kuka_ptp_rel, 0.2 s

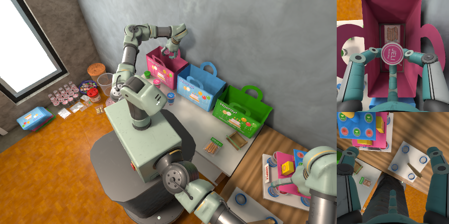R joints 129 80 -93 117 -146 149 -41, 369 -472 376, 24 -18 -95, -95 -26 -19, 142, tips 0 -82 147, 71 41 147, -71 41 147. L joints 112 57 -120 80 -137 116 24, 502 547 221, -9 41 -91, 74 63 21, 34, tips 0 26 146, 23 -13 146, -19 -11 145. Torso joints 321. Base. Camera -82 -332 1033, 31 47 -82, 83 -56 0

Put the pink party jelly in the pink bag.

L: PTP_REL {A1 -3.11, A2 1.54, A3 1.46, A4 -0.85, A5 0.90, A6 -3.50, A7 0.77}
L: GRIP(19.0)
